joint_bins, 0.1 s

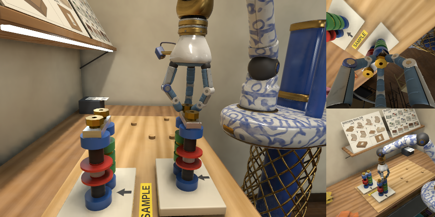R joints -26 29 1 87 0 64 -151, 509 222 201, 0 0 -100, -100 4 0, 24, tips 0 -20 145, 18 10 146, -17 10 145. Torso joints 525. Base. Camera 713 600 300, -35 -91 -25, -94 35 4

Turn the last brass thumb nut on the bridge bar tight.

123 128 121 128 132 128 166 17 128 128 128 128 128 128 128 128 128 128 128 128 128
